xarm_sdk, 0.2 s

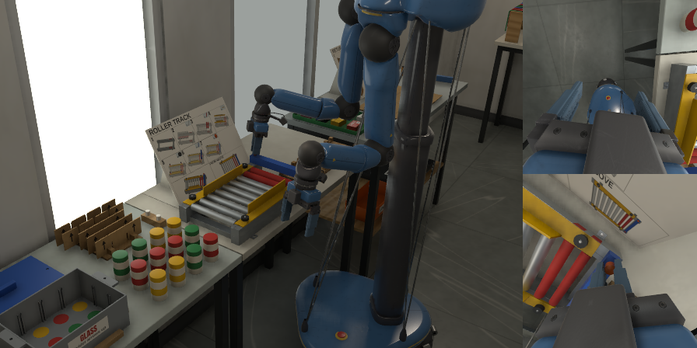R 419 -177 113, 13 3 -99, 19 -98 0, 18. L 304 399 147, 14 10 -98, 62 -79 0, 94. Base. Camera 454 1848 1081, -3 -88 -47, -100 2 2
right.set_servo_cartesian([419.1, -177.0, 113.4, -179.9, -7.9, 10.7])
right.set_gripper_position(159)
left.set_servo_cartesian([303.9, 399.0, 146.8, 179.8, -10.1, 38.1])
left.set_gripper_position(850)
base.move(0.0, 0.0, 0.0)

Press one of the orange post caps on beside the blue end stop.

right.set_servo_cartesian([419.3, -176.9, 111.5, -179.9, -7.9, 10.7])
right.set_gripper_position(4)
left.set_servo_cartesian([303.9, 399.0, 147.0, 179.8, -10.0, 38.1])
base.move(0.1, 0.1, 0.0)
